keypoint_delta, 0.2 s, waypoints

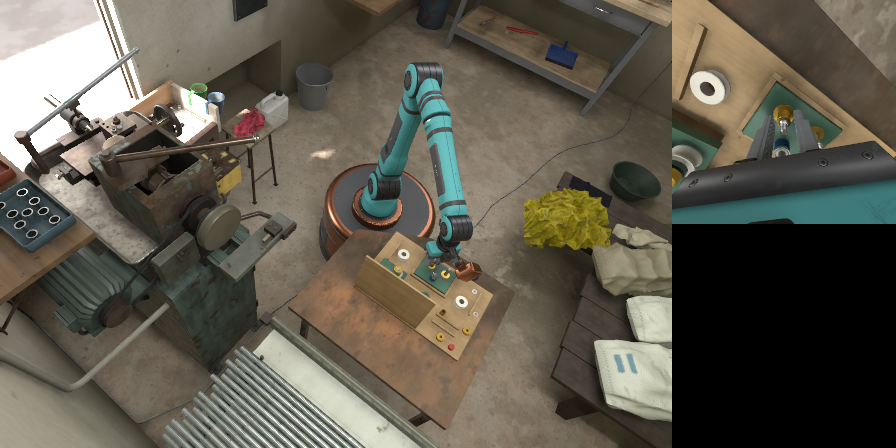R 512 1222 703, 0 100 0, 97 0 23, 28. Base. Camera 2077, 10 82 56, 99 -13 0

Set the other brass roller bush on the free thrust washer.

R501471492500500502501500493 B500500500
